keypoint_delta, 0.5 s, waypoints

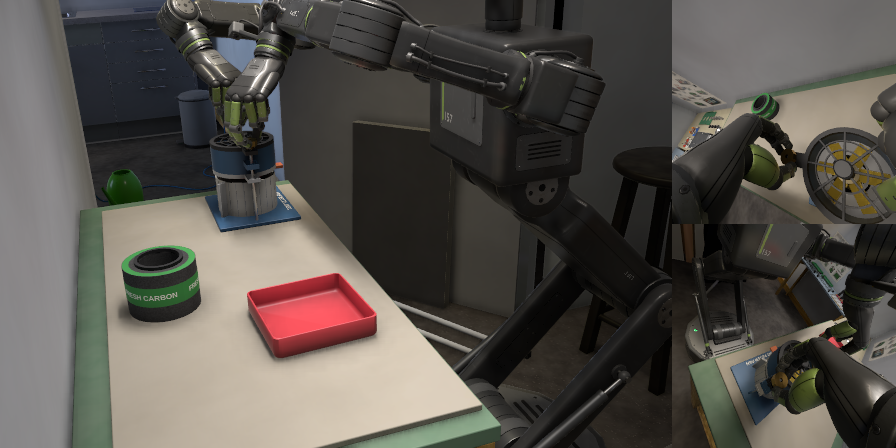R -218 316 1331, 1 100 0, 78 -1 -62, 17, tips 16 30 124, 24 64 125, 6 62 124, -10 41 57, -22 41 51. L -165 314 1180, 0 100 1, 56 -1 83, 17, tips 16 -30 124, 24 -63 125, 6 -63 125, -10 -41 56, -22 -41 52. Base. Camera 486, -2 38 93, 100 4 0

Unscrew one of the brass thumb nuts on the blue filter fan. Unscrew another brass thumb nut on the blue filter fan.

R500500497486500492516500511t500495500i500505501m500504500r500499501l501499500 L501500499489500514511499484t499505500i500496500m500494500r500501501l500501501 B500500500
